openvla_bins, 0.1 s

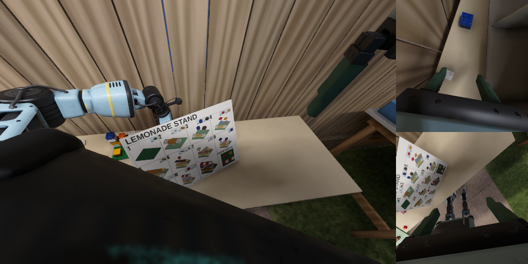R 223 -19 173, 0 62 79, 94 27 -21, 110. L -122 -20 676, 25 54 80, 27 76 -59, 70. Base. Head 20 52. Camera 1376, 0 -62 -79

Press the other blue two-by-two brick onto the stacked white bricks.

128 128 128 128 128 128 255 146 127 133 130 132 125 162 128 128 128 128 128
